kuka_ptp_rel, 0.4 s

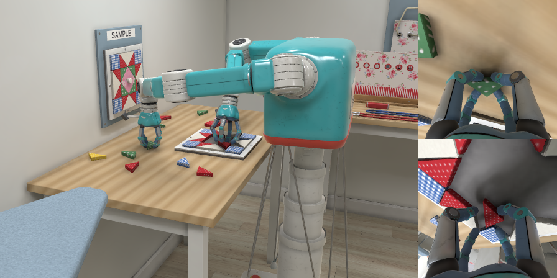R joints 84 36 -91 123 -110 54 110, 305 0 36, 0 38 -93, -100 1 0, 48, tips 0 -30 123, 31 0 123, 0 31 123, -30 0 123. L joints 81 22 -78 56 -94 79 30, 564 88 14, 0 0 -100, 94 -34 0, 29, tips 0 18 121, 19 0 121, 0 -24 122, -23 0 122. Torso joints 402. Base. Camera -165 1468 535, 32 -89 -31, -94 -34 1

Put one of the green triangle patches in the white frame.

R: PTP_REL {A1 -0.09, A2 -2.71, A3 0.21, A4 -2.09, A5 -1.00, A6 -1.83, A7 1.07}
R: GRIP(47.4)
L: PTP_REL {A1 1.65, A2 1.28, A3 0.75, A4 1.76, A5 0.95, A6 1.87, A7 0.75}
L: GRIP(13.8)
L: SET_index({index_x 0.1, index_y -1.0, index_z 0.4})
L: SET_ring({ring_x 1.1, ring_y -1.0, ring_z -0.5})
SET_torso({t1 1.2})
